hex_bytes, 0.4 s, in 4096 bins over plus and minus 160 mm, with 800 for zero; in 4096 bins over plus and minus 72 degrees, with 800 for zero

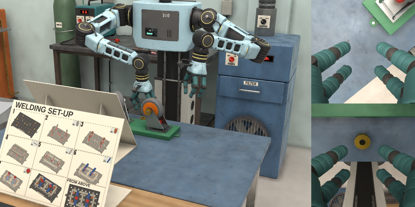R -52 630 1785, 4 100 8, -91 1 41, 38, tips 19 -27 131, 19 27 131, -19 27 131, -19 -27 131. L 155 494 1575, -16 99 -6, -36 0 93, 32, tips 18 24 131, 19 -24 131, -19 -24 131, -19 24 131. Base. Camera 1495, 0 33 95, 100 -1 0

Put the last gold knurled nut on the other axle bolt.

7F6800896800800800A8B800800800800800800800800800800800800800800800800800800B6F800800800800800800800800800800800800800800800
